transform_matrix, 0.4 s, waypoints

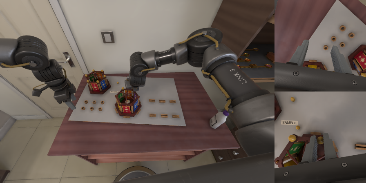R 619 -59 150, 54 4 -84, 8 -100 0, 15. L 498 271 205, 0 0 -100, 98 19 -1, 50. Base. Camera 128 -12 662, 65 -10 -75, -15 -99 0
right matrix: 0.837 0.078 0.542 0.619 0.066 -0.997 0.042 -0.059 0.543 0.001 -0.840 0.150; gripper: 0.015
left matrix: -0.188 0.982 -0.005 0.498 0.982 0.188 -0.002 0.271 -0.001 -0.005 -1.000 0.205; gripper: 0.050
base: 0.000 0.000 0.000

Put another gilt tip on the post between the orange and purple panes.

right matrix: 0.836 0.078 0.543 0.619 0.066 -0.997 0.041 -0.058 0.544 0.002 -0.839 0.140; gripper: 0.000
